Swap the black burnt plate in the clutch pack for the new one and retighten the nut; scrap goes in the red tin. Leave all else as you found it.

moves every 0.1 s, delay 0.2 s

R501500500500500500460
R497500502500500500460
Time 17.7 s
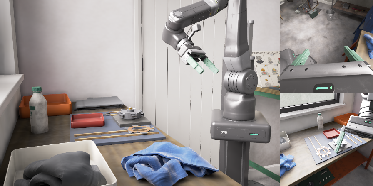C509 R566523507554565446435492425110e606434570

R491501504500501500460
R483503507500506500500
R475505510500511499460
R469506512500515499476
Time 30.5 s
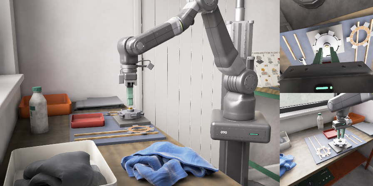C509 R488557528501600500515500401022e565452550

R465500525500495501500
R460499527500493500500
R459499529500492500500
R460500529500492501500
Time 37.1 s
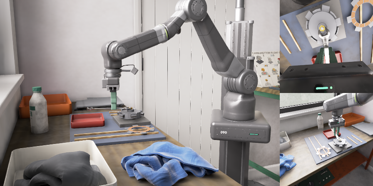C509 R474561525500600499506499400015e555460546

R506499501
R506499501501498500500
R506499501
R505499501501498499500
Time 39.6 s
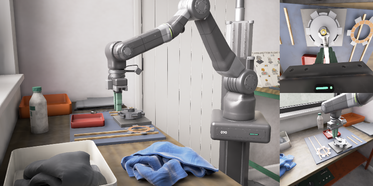C509 R478561521500600500541500409015e557460545

hold
R501499502500500500500
R501497503500504500500
R500496504500507501500
R498497501500505501500
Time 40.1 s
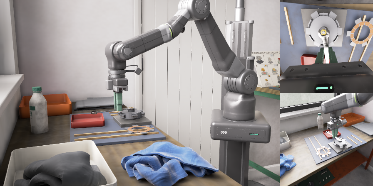C509 R478562521500600500540500408015e557460545

R496498498
R492499495
R490497494
R492493496
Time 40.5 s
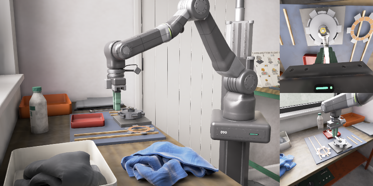C509 R476561520500600500534500406015e556461544

R495490499
R495490505
R492493513
R487496524500499500500
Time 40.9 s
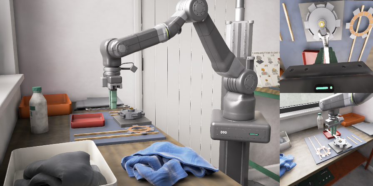C509 R472558520500600500535500406015e554462544

R481498532
R477498538500498500500
R475499541500498500500
R476499541500498500500
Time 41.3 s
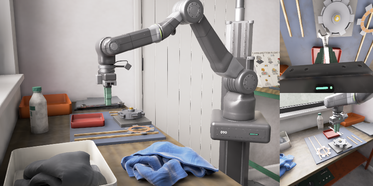C509 R464557532500600500536500407015e549464549

R478499538
R482501530500498501500
R486504523
R491511515
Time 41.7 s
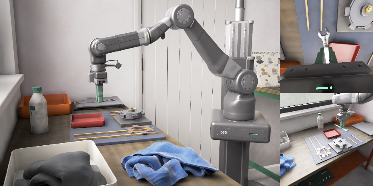C509 R454557548500600499539499408015e542469556

R495518510501499500500
R498526504
R500529501
R501525500
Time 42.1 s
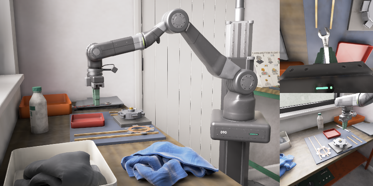C509 R451565552500600500540500408015e538474558

R502517501
R501507501
R501501500
hold
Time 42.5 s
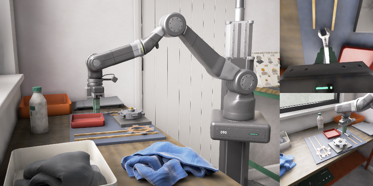C509 R451574553500600500540500408015e536476557

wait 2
R501500501
R501502501
R501503500
R501502500
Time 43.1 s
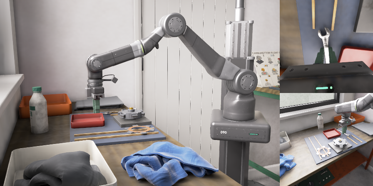C509 R451574553500600500540500408015e536477557

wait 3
R501499500500500500510
R501499500500500500508
hold
hold
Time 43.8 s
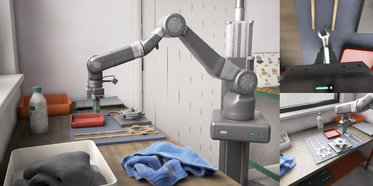C509 R451575552500600500540500408015e535477557

R501498501
R501494501
R501488500
R501480500
